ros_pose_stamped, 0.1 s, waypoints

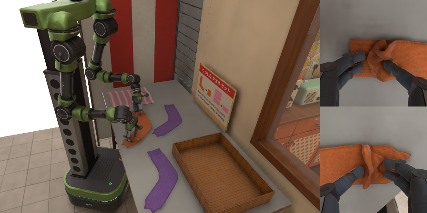R 357 -167 807, 1 3 -100, -34 -94 -3, 34, tips 0 -26 145, 12 25 147, -12 25 147. L 315 113 806, 2 -2 -100, 61 -80 3, 34, tips 0 27 145, 12 -23 147, -12 -25 147. Base. Camera 688 -1144 1713, -14 82 -55, 98 19 4
right_pose: {position: {x: 0.3571, y: -0.1666, z: 0.8074}, orientation: {x: -0.985, y: 0.172, z: -0.004, w: 0.014}}
right_gripper: {position: 0.0342}
right_thumb: {thumb_x: 0.0000, thumb_y: -0.0263, thumb_z: 0.1453}
right_index: {index_x: 0.0115, index_y: 0.0252, index_z: 0.1465}
right_middle: {middle_x: -0.0115, middle_y: 0.0248, middle_z: 0.1466}
left_pose: {position: {x: 0.3153, y: 0.1132, z: 0.8060}, orientation: {x: 0.947, y: 0.319, z: 0.005, w: 0.013}}
left_gripper: {position: 0.0335}
left_thumb: {thumb_x: 0.0000, thumb_y: 0.0266, thumb_z: 0.1453}
left_index: {index_x: 0.0115, index_y: -0.0230, index_z: 0.1465}
left_middle: {middle_x: -0.0115, middle_y: -0.0250, middle_z: 0.1467}
base: {forward: 0.0000, left: 0.0000, turn_left: 0.000}

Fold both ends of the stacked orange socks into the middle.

right_pose: {position: {x: 0.3537, y: -0.1714, z: 0.8099}, orientation: {x: -0.985, y: 0.172, z: -0.005, w: 0.028}}
right_gripper: {position: 0.0462}
right_thumb: {thumb_x: 0.0000, thumb_y: -0.0319, thumb_z: 0.1452}
right_index: {index_x: 0.0115, index_y: 0.0311, index_z: 0.1465}
right_middle: {middle_x: -0.0115, middle_y: 0.0308, middle_z: 0.1465}
left_pose: {position: {x: 0.3123, y: 0.1151, z: 0.8089}, orientation: {x: 0.947, y: 0.319, z: 0.009, w: 0.026}}
left_gripper: {position: 0.0458}
left_thumb: {thumb_x: 0.0000, thumb_y: 0.0318, thumb_z: 0.1450}
left_index: {index_x: 0.0115, index_y: -0.0321, index_z: 0.1464}
left_middle: {middle_x: -0.0115, middle_y: -0.0310, middle_z: 0.1466}
